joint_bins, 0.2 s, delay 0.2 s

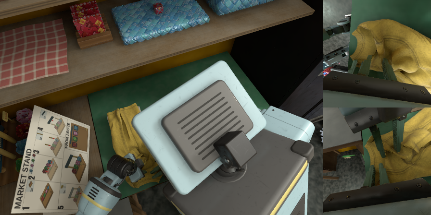R joints 101 13 -99 128 31 -64 57, 332 120 31, 29 63 -72, 92 -40 1, 12. L joints 99 53 -79 128 -95 75 148, 388 143 39, -5 -33 -94, 97 -25 3, 31. Torso joints 370. Base. Camera 127 216 980, 40 -33 -86, -70 -72 -4

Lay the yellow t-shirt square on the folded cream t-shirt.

134 125 131 128 141 122 127 28 134 128 129 129 133 139 129 71 128 128 128 128
